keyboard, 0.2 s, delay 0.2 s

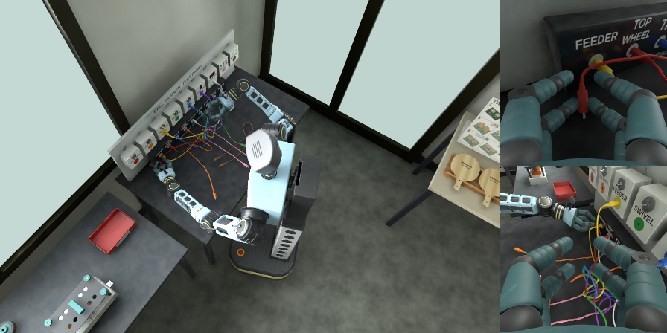R -158 1478 1044, -72 42 -55, -61 0 79, 22, tips 19 -19 131, 19 19 131, -19 19 131, -19 -19 131. L -440 1697 871, -44 31 84, 89 0 47, 22, tips 19 19 131, 19 -19 131, -19 -12 129, -19 11 130. Base. Camera 1731, 2 89 45, 100 -3 0

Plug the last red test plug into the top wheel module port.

L> d5 r8 s5
